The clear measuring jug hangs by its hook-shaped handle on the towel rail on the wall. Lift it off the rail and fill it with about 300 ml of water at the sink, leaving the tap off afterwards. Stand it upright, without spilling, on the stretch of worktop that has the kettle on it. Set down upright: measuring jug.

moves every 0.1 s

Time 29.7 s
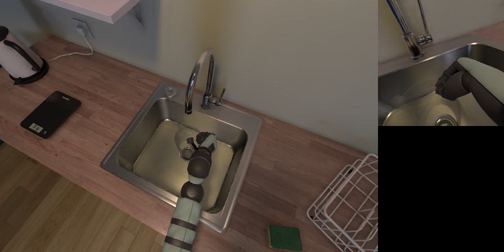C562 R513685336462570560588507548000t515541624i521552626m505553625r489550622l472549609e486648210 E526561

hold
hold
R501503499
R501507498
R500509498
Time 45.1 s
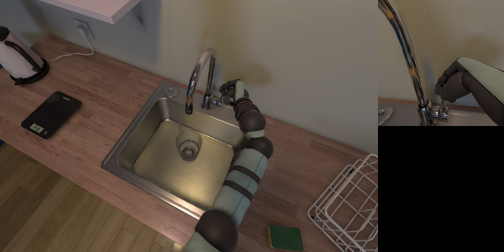C562 R534642367449565556553473580000t517539624i521550625m505551624r489547620l472549610e517622243 E526561

R507499494t499501499i500501500m500500499r500502500l500502500
R504499495t498503499i500501500m500500499r500502500
R503498495t498502498i500502499m500501498r500504500l499504500
R506494492t497497498i501508499m500506499r499509501l498508500
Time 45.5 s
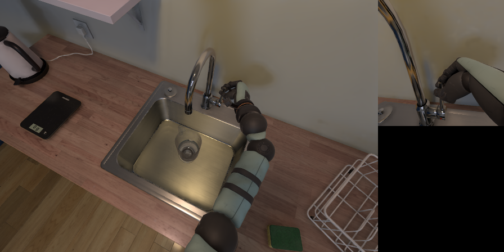C562 R535641366449565556554473580004t517536624i521554625m505555624r489550620l471551610e517623242 E526561

R509490488t497492499i501513499m500511500r499511501l497512500
R511488483t498487500i501515499m500515501r499515501l497513500
R508489479499502501500t500486501i502516499m500513501r499516501l497515500
R500503476497506503500t501488501i501512500m500511501
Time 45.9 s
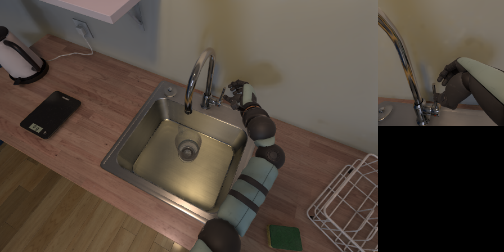C562 R539637359450566557555474579033t514524623i523572624m505570624r488566621l468567610e519626238 E526561

R489519474495509505500t501491501i501507501m500508501r499512501l498511500
R481530472494511506500i500501501r499508500l498508500
R479533473493512506500
R475536475493512506500m500501500
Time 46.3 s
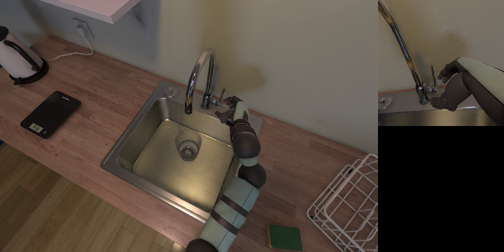C562 R533648347454567558569486571048t515515624i523578625m505578625r486578622l465578610e507638226 E526561

R473537478493513506500
R471537480493513506500
R471535483494512506500
R475531487494510505500
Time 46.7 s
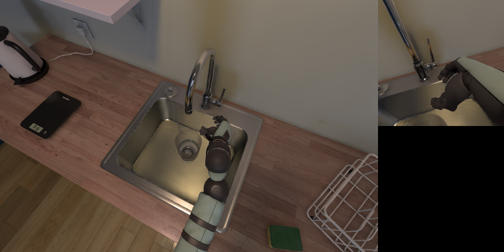C562 R521664337459569560582500557049t515515624i523578625m505578625r486579621l465579610e492646214 E526561

R479526489495509504500
R485518493497507503500
R490512495498504502500
R496505498
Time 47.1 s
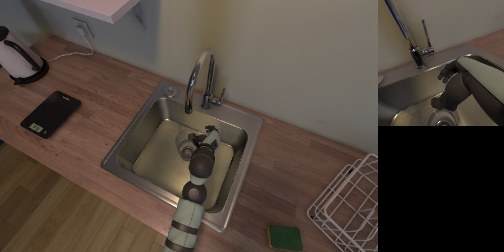C562 R514673334462570560587507548049t515515624i523578625m505578625r486579621l465579610e487648209 E526561

hold
hold
hold
R500507501t500504500i500497500m500496500r500497500l500498500
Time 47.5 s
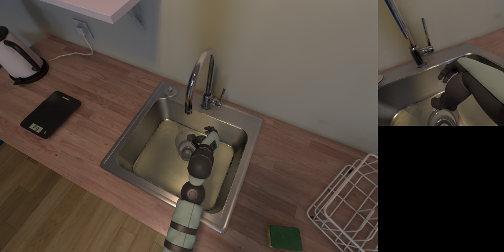C562 R513673333462570560588507548049t515515624i523578625m505578625r486579621l465579610e486648209 E526561

R500516500t500506500i500495500m500495500r500495500l501496500
R500523500m500495500
R500526500i500499500m500499499r500497500l501496500
R500522500t501515497i499493499m500496499r500498500
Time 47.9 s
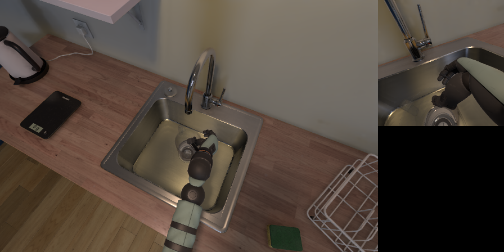C562 R513682334462570560587507548038t515520625i523574625m505573625r487574622l466575610e486648208 E526561

R500517500t500501500i500501500m500499500
R500514500t500508499i500495500m500497500
R500511500t499493501i500502501m500501501
R500507500
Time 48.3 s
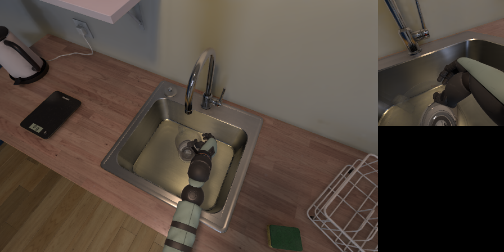C562 R513689333462570560587507548029t515527624i523570625m505571625r487573622l466573610e486648208 E526561

R500502500
hold
hold
Rt500502500i500498500m500498500r500499500l500499500
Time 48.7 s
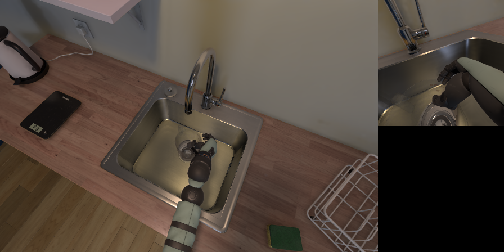C562 R513690333462570560587507548036t515521624i523572626m505572626r487573621l466573610e486648208 E526561

Rt500505500i499494500m500494500r500495500l501496500
hold
Rt500504500i499494500m500494500r500495500l501496500
Rt500504500i499494500m500494500r500495500l501495500
